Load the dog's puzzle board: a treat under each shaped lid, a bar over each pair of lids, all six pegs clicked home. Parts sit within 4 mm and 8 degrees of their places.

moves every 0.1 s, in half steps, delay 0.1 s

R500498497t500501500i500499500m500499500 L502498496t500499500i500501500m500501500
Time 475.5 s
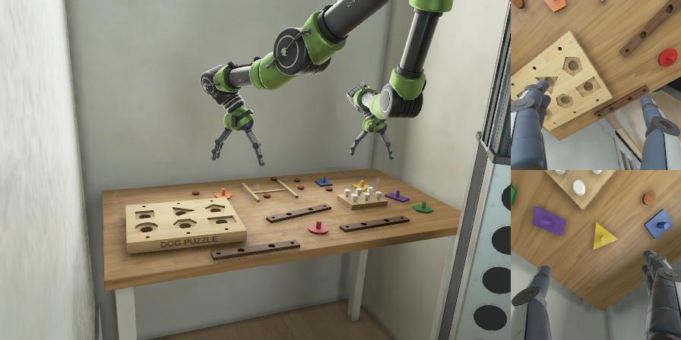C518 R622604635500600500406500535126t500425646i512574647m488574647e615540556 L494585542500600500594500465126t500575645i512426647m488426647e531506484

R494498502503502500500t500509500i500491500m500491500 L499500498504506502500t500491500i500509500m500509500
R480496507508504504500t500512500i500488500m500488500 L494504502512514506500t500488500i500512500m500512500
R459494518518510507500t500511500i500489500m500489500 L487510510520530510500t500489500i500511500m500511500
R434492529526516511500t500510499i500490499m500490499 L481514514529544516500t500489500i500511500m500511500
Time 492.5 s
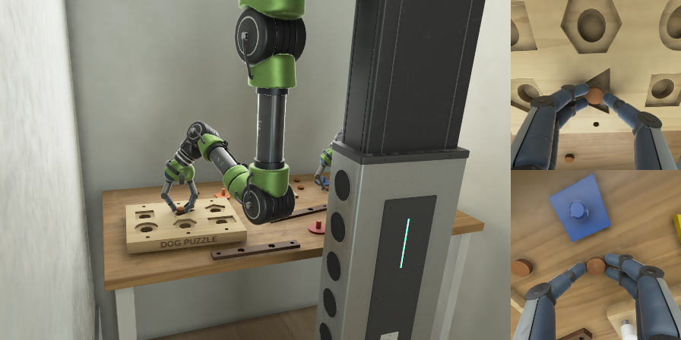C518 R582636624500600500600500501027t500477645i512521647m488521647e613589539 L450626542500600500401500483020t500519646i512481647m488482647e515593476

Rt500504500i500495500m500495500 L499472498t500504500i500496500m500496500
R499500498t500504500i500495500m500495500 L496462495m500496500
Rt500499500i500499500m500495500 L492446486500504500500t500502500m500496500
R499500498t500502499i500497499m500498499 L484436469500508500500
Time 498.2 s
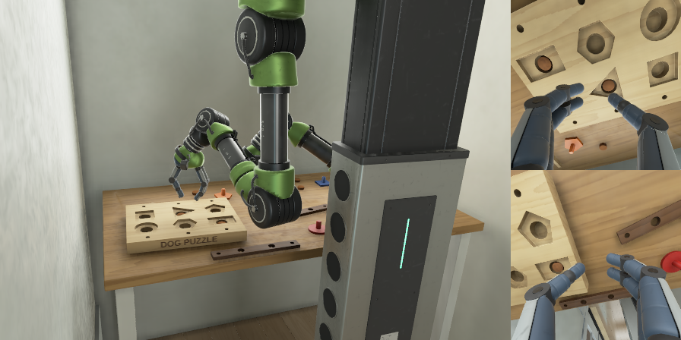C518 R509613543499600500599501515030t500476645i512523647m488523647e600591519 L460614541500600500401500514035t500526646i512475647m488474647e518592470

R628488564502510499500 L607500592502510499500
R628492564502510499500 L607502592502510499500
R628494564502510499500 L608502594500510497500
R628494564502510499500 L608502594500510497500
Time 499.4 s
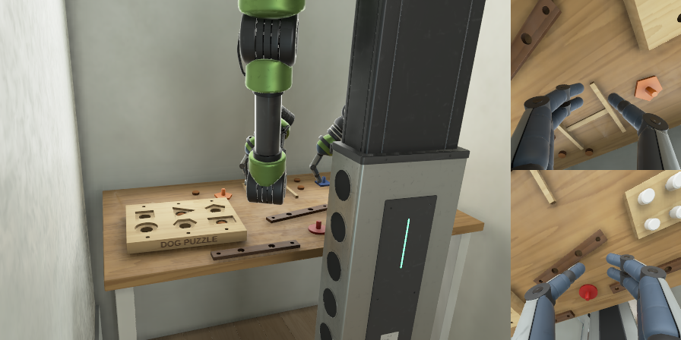C518 R571611574499600500600501498030t500476645i512523647m488523647e622592504 L511617587499600500405500530035t500526646i512475647m488474647e515591500

R599512548 L604510592502510499500
R575512536500506497500 L604512592502510499500
R548514524 L606516591502510499500
R528512514 L604518589502508499500
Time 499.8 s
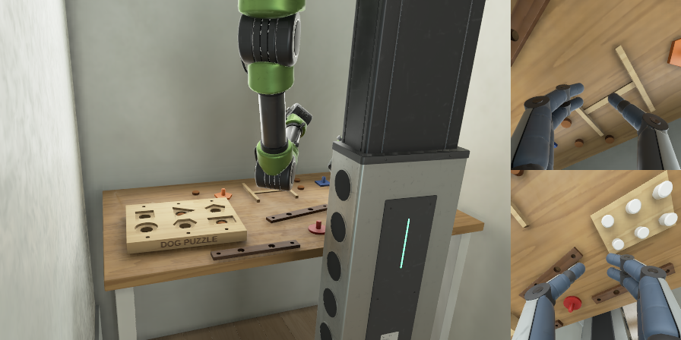C518 R586613582499600499600501494030t500476645i512523647m488523647e619592504 L528619603500600500407500536035t500526646i512475647m488474647e521586514

L604524589502508499500
L600530587502508499500
L590540580502508499500
L575550566502508499500
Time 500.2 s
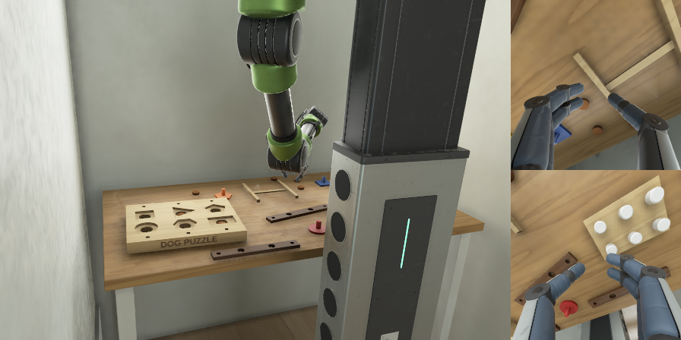C518 R589614584500600500600500493030t500476645i512523647m488523647e619592504 L545624618500600499408500540035t500526646i512475647m488474647e530578529

L550554543
L526552521
L506540505
L500528500
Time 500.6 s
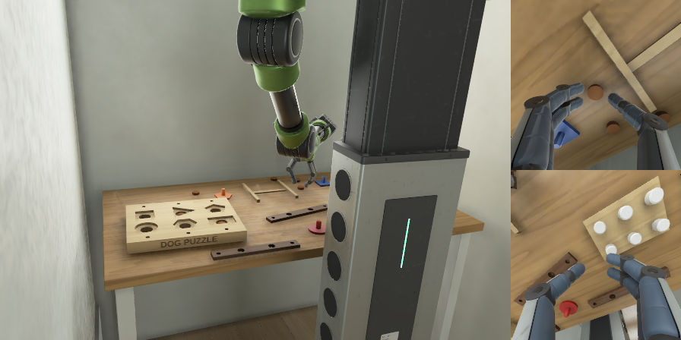C518 R589614584500600500600500493030t500476645i512523647m488523647e619592504 L554632625500600499409500542035t500526646i512475647m488474647e536569538

L499516498
L499510498
hold
hold
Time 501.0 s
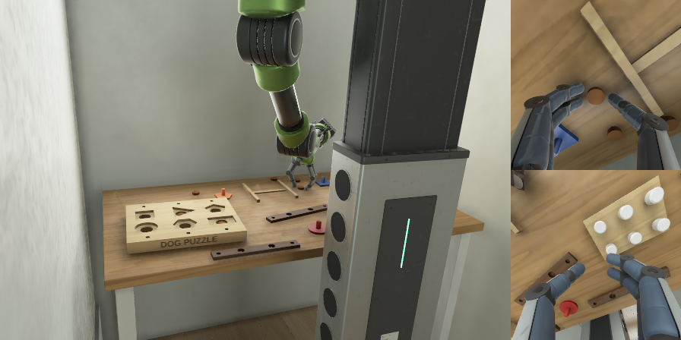C518 R589614584500600500600500493030t500476645i512523647m488523647e619592504 L554635625500600500409500542035t500526646i512475647m488474647e536569538

hold
Lt500495500i500506500m500506500
hold
L499500498t500495500
Lt500495500i500506500m500506500
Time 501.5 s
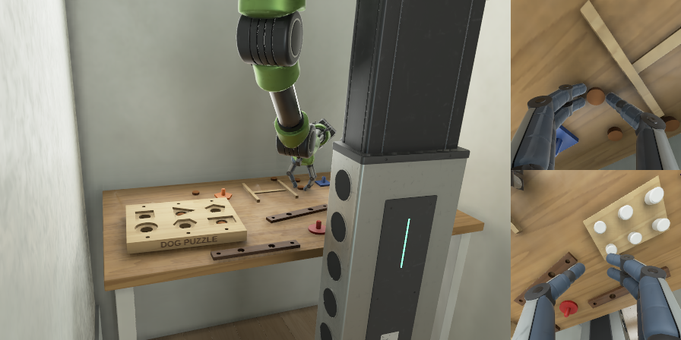C518 R589614584500600500600500493030t500476645i512523647m488523647e619592504 L554635625500600500409500542026t500522646i512479647m488479647e536569538

Lt500495500i500506500m500506500
Lt500495500i500506500m500506500
L499500498t500499499i500502499m500502499
Lt500496498i500504498m500504498
L497498500t500492497i500506497m500506497
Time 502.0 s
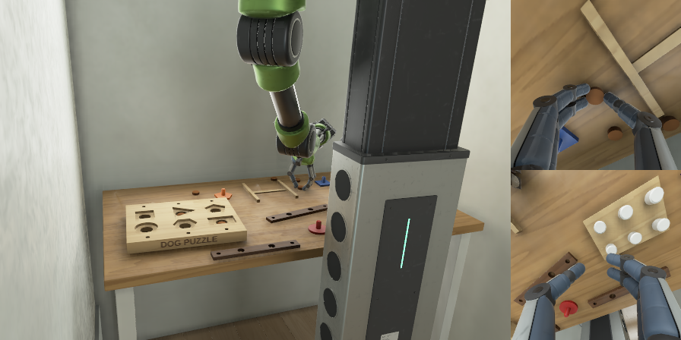C518 R589614584500600500600500493030t500476645i512523647m488523647e619592504 L554635625500600500409500542020t500520646i512483648m488482648e536569539

L497490500t500490496i500507497m500508497
L498482497t500491497
L491470492m500507498
L480462483500498500500
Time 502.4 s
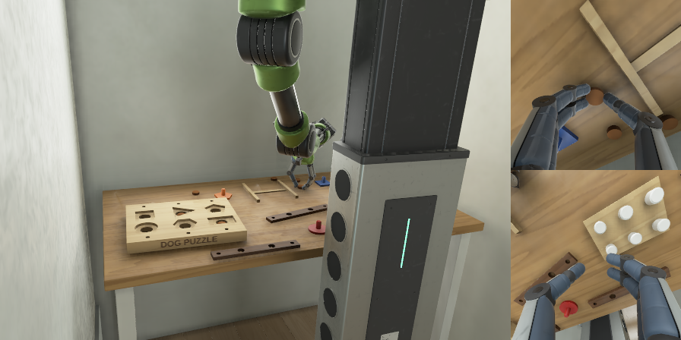C518 R589614584500600500600500493030t500476645i512523647m488523647e619592504 L553634625500600500409500542018t500519645i512483646m488483646e536569539

L456454468500494500500
L431452452500490500500
L409458436500486500500
L396464425500484500500
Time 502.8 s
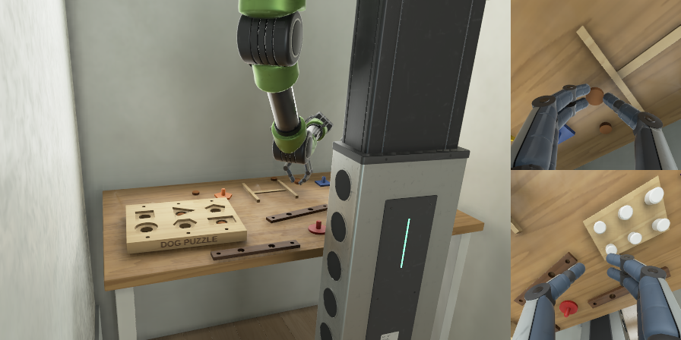C518 R589614584500600500600500493030t500476645i512523647m488523647e619592504 L548628622500600500408500540018t500519645i512483646m488483647e533574534

L390472420500482500500
L388478417498482501500
L388482417498482501500
L386484418498482501500
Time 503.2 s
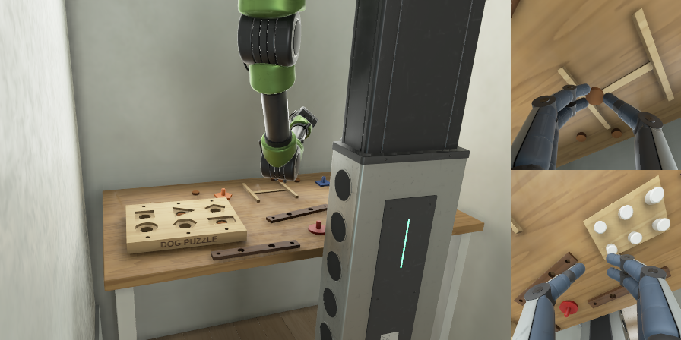C518 R589614584500600500600500493030t500476645i512523647m488523647e619592504 L531623610501600501405500531018t500519645i512483646m488483647e524582522

L385488416498482501500
L385490416498482501500
L386492415498482501500
L386492418500482500500
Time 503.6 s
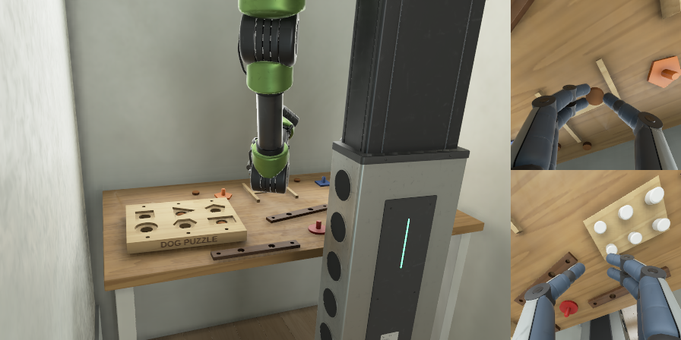C518 R589614584500600500600500493030t500476645i512523647m488523647e619592504 L512621596500600500402500522018t500519645i512483646m488483647e516588510

L386494418500482500500
L386494418498482501500
L386496418500482503500
L388496417500482503500
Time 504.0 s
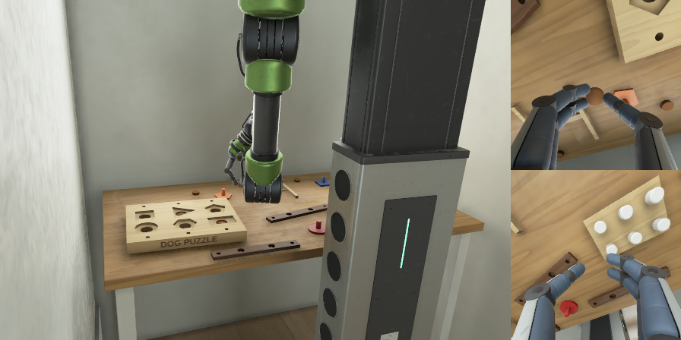C518 R589614584500600500600500493030t500476645i512523647m488523647e619592504 L493620583501600500401501512018t500519645i512483646m488483647e512591499

L388496417500482503500
L388498417498482501500
L386498418498482501500
R502500499 L386500418498482501500
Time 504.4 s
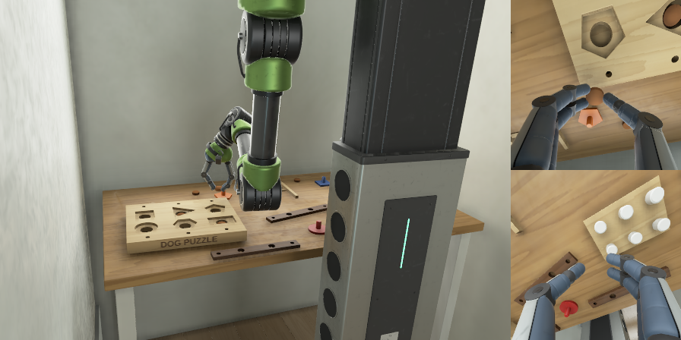C518 R589614584500600500600500493030t500476645i512523647m488523647e619592504 L475619570500600500400500501018t500519645i512483646m488483647e510592490

L386500418500482503500
L388500417500482503500
L388500417501482502500
L386502415500482500500
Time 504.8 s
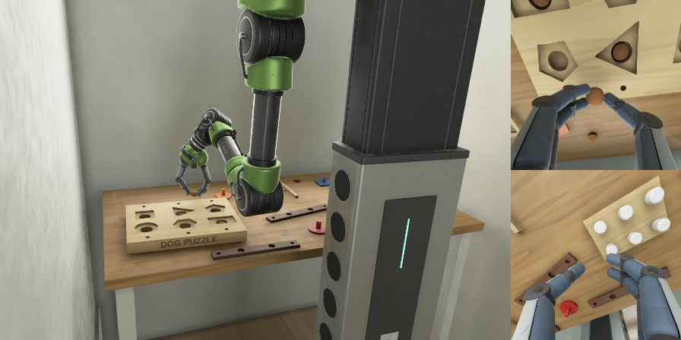C518 R589614584500600500600500493030t500476645i512523647m488523647e619592504 L456619557501600500400501491018t500519645i512483646m488483647e509593486

L385502416498482501500
L386506418500482503500
L392510423500482503500
L404514429500484503500
